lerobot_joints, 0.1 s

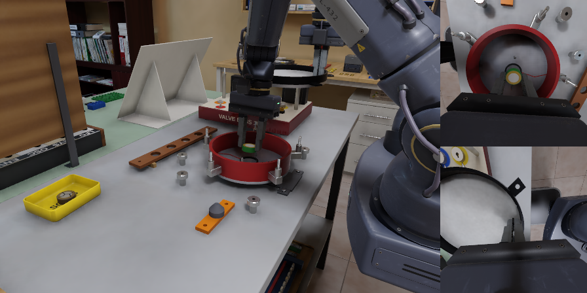R joints 9 1 19 118 -22 67 -70, 333 -224 216, -1 -1 -100, -100 0 1, 3. L joints -19 49 18 99 -44 59 -26, 420 10 75, 0 13 -99, 100 0 0, 34. Torso joints 498. Base. Camera 142 644 369, 45 -80 -40, -87 -50 1
{"right_j1.pos": 8.6, "right_j2.pos": 0.5, "right_j3.pos": 18.5, "right_j4.pos": 118.5, "right_j5.pos": -22.1, "right_j6.pos": 66.7, "right_j7.pos": -70.2, "right_grip.pos": 3, "left_j1.pos": -18.7, "left_j2.pos": 48.6, "left_j3.pos": 18.1, "left_j4.pos": 99.4, "left_j5.pos": -43.7, "left_j6.pos": 58.9, "left_j7.pos": -25.9, "left_grip.pos": 31, "t1.pos": 497.5, "forward.pos": 0.0, "left.pos": 0.0, "turn_left.pos": 0.0}

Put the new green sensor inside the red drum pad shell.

{"right_j1.pos": 8.6, "right_j2.pos": 0.2, "right_j3.pos": 18.5, "right_j4.pos": 118.7, "right_j5.pos": -22.1, "right_j6.pos": 66.4, "right_j7.pos": -70.2, "right_grip.pos": 0, "left_j1.pos": -18.6, "left_j2.pos": 50.2, "left_j3.pos": 17.2, "left_j4.pos": 99.6, "left_j5.pos": -44.6, "left_j6.pos": 57.2, "left_j7.pos": -25.3, "left_grip.pos": 22, "t1.pos": 497.7, "forward.pos": 0.0, "left.pos": 0.0, "turn_left.pos": 0.0}
